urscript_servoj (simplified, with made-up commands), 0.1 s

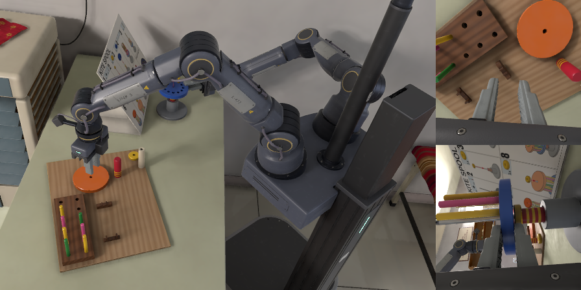R joints 21 91 37 70 52 43 -57, 577 110 110, 18 98 0, 0 0 -100, 14. L joints 45 32 -13 75 -5 58 -23, 350 628 167, 0 0 -100, 50 -87 0, 24. Torso joints 563. Base. Camera -441 1001 1100, 49 -54 -69, -64 -75 14
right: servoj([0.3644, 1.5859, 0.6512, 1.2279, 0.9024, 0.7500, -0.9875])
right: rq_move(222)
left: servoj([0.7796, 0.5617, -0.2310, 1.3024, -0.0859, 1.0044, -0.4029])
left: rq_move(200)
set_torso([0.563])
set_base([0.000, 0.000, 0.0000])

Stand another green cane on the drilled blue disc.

right: servoj([0.3650, 1.5872, 0.6521, 1.2269, 0.9026, 0.7519, -0.9885])
right: rq_move(255)
left: servoj([0.9017, 0.5996, -0.2244, 1.2380, -0.0493, 1.0038, -0.5192])
set_base([0.000, 0.000, -0.0002])
